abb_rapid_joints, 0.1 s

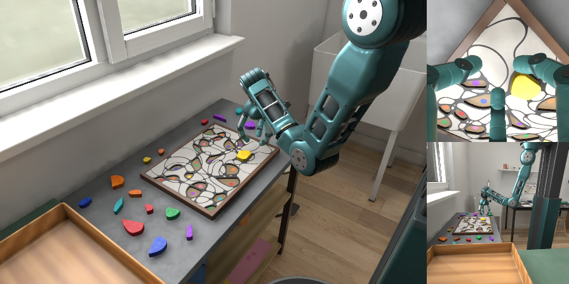R joints 24 7 108 -31 -90 -133, 396 -200 843, 0 1 -100, -21 98 1, 40, tips 0 -29 152, 24 14 152, -24 14 152. Torso joints 692. Base. Camera -17 576 1447, 49 -65 -58, -80 -60 -1
MoveAbsJ [23.8,7.3,108.2,-31.1,-89.7,-133.0], vmax, fine, tool0;
g_MoveTo 39.9;
Set_thumb [0.0,-28.6,152.4];
Set_index [24.3,14.0,152.2];
Set_middle [-24.4,14.1,152.3];
Set_torso [692.4];
Set_base [0.0,0.0,0.0];

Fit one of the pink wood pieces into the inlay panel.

MoveAbsJ [31.1,13.1,100.4,-35.3,-93.0,-124.3], vmax, fine, tool0;
g_MoveTo 33.2;
Set_thumb [0.0,-25.0,152.3];
Set_index [20.9,12.0,152.1];
Set_middle [-20.7,11.9,152.2];
